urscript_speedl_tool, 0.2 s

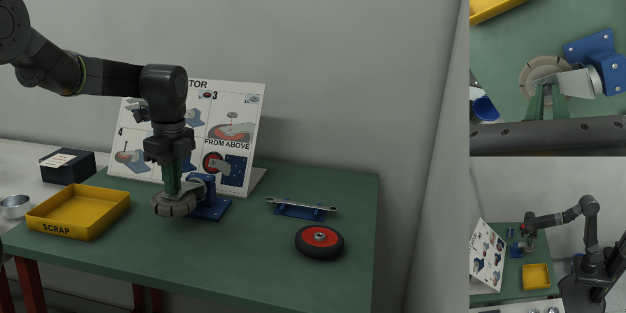R -134 413 836, 1 100 0, 55 0 83, 12. Base. Camera 518, 0 38 92, 100 0 0

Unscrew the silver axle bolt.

speedl(in_tool([0.002, 0.000, 0.000, -0.02, 0.00, -2.05]), a=5)
rq_move(255)
set_base([0.000, 0.000, 0.00])
